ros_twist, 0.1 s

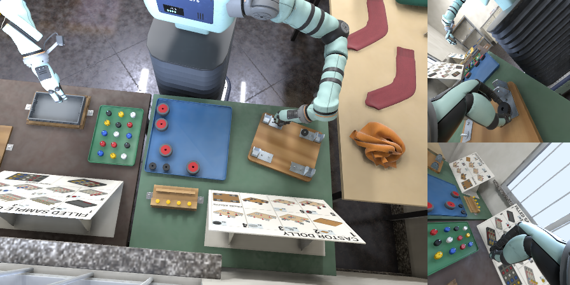R 469 -299 219, 14 10 -98, 81 57 17, 0, tips 12 34 104, 18 42 105, 4 41 105. L 296 420 43, 0 0 -100, -14 99 0, 11, tips 13 -23 105, 13 -56 105, 6 -38 52. Base. Camera 794 206 1065, -33 -2 -94, -22 97 6

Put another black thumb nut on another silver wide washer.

right_twist: {linear: {x: 0.000, y: 0.000, z: 0.000}, angular: {x: 0.00, y: 0.00, z: 0.00}}
right_gripper: {position: 0.000}
right_thumb: {thumb_x: 0.000, thumb_y: 0.000, thumb_z: 0.000}
right_index: {index_x: 0.000, index_y: 0.000, index_z: 0.000}
right_middle: {middle_x: 0.000, middle_y: 0.000, middle_z: 0.000}
left_twist: {linear: {x: 0.000, y: -0.003, z: -0.003}, angular: {x: 0.00, y: 0.00, z: 0.00}}
left_gripper: {position: 0.000}
left_thumb: {thumb_x: 0.000, thumb_y: 0.000, thumb_z: 0.000}
left_index: {index_x: 0.000, index_y: 0.000, index_z: 0.000}
left_middle: {middle_x: 0.000, middle_y: 0.000, middle_z: 0.000}
cmd_vel: {linear: {x: 0.000, y: 0.000}, angular: {z: 0.00}}
